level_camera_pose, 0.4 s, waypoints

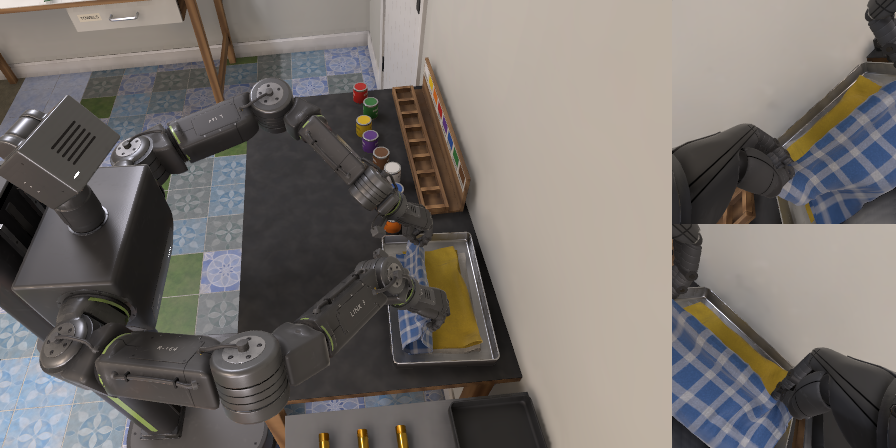R 140 894 458, 4 100 0, 100 -4 2, 0, tips 11 45 99, 18 38 104, 4 50 106, -10 38 102, -23 40 92. L 136 895 642, 4 100 0, -100 4 -3, 0, tips 15 -40 101, 19 -49 105, 7 -45 105, -11 -41 102, -23 -42 92. Base. Camera 998, -4 79 62, 100 5 0
R535723364504600500600496502000t500500500i500500500m500500500r500500500l500500500 L534724411504600500400504497000t500500500i500500500m500500500r500500500l500500500 B500500500

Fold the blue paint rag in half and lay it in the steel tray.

R542729365504600500600496502000t508524482i496479486m501488493 L541730411504600500400504497000t503472480i497522489m497512494
